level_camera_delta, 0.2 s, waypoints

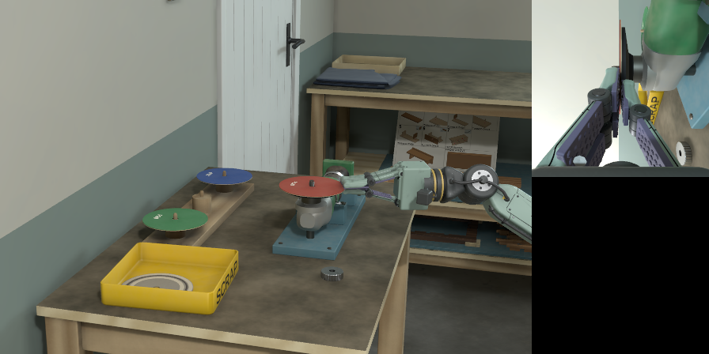R 164 483 1541, -100 0 -8, -1 100 1, 1. Base. Camera 604, 0 29 96, 100 -1 0

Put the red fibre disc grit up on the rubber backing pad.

R500501500500500499542 B500500500
